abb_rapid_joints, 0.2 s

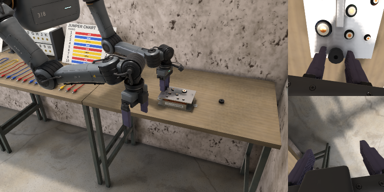R joints 29 -10 -12 78 -7 -109 23, 564 -81 219, 0 0 -100, 0 -100 0, 94. L joints 7 9 -3 87 71 -100 116, 423 357 79, 0 0 -100, 8 -100 0, 39. Torso joints 706. Base. Camera 1020 -637 775, -50 67 -55, 81 59 -3
T_ROB_R: MoveAbsJ [28.9,-9.8,-12.5,78.3,-7.3,-108.7,22.6], vmax, fine, tool0;
T_ROB_R: g_MoveTo 94.0;
T_ROB_L: MoveAbsJ [6.7,8.7,-3.3,87.0,70.9,-99.7,116.3], vmax, fine, tool0;
T_ROB_L: g_MoveTo 38.9;
Set_torso [706.3];
Set_base [0.0,0.0,0.0];

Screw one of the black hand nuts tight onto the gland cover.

T_ROB_L: MoveAbsJ [6.7,8.6,-3.3,87.0,70.8,-99.6,116.2], vmax, fine, tool0;
T_ROB_L: g_MoveTo 0.0;
Set_base [0.1,0.0,0.0];
